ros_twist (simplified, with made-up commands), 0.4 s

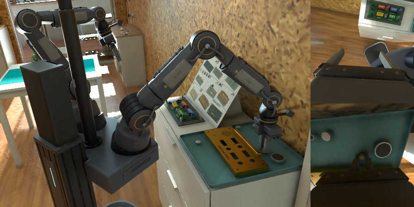R 387 -563 838, 0 0 -100, -56 -83 0, 16. L 336 211 1123, 27 -15 -95, -50 -86 0, 110. Base. Camera -556 -875 1493, 66 62 -43, 66 -75 -7

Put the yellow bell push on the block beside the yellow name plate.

right_twist: {linear: {x: 0.007, y: 0.061, z: 0.094}, angular: {x: 0.00, y: 0.00, z: 0.00}}
right_gripper: {position: 0.000}
left_twist: {linear: {x: 0.000, y: 0.000, z: 0.000}, angular: {x: 0.00, y: 0.00, z: 0.00}}
left_gripper: {position: 0.110}
cmd_vel: {linear: {x: 0.000, y: 0.000}, angular: {z: 0.000}}
